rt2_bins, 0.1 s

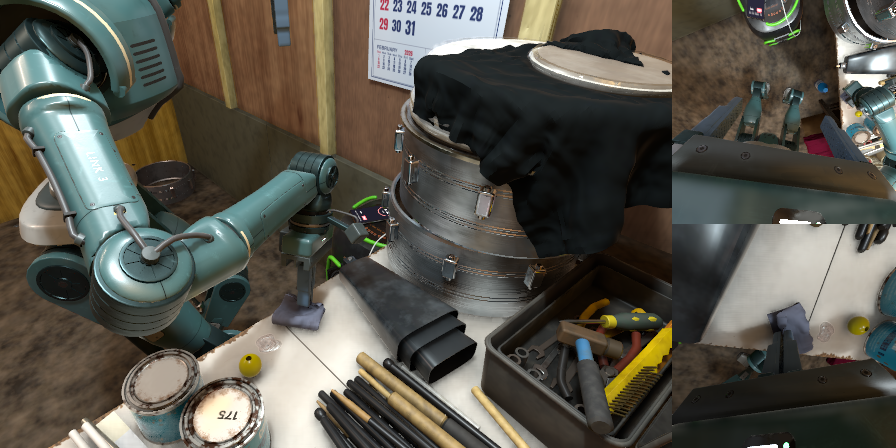R 333 -309 32, -16 -28 -95, -45 -83 32, 2. L 353 -1 387, 0 0 -100, 0 -100 0, 110. Camera 303 -801 516, 14 81 -57, 98 -19 -2

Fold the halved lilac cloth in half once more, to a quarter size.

0 128 129 128 128 128 128 254 128 128 128 128 128 128 0
